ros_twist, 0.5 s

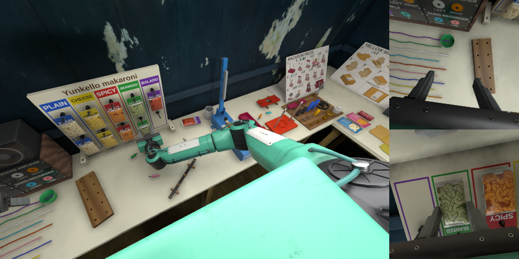R 701 -18 110, 99 2 -17, -2 100 -1, 48. L 473 419 233, 34 0 -94, 0 -100 0, 73. Base. Camera 136 -18 747, 57 -28 -78, -43 -90 1

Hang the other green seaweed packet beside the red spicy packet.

right_twist: {linear: {x: 0.030, y: 0.000, z: -0.007}, angular: {x: 0.00, y: 0.00, z: 0.00}}
right_gripper: {position: 0.047}
left_twist: {linear: {x: 0.000, y: 0.000, z: 0.000}, angular: {x: 0.00, y: 0.00, z: 0.00}}
left_gripper: {position: 0.073}
cmd_vel: {linear: {x: 0.000, y: 0.000}, angular: {z: 0.000}}
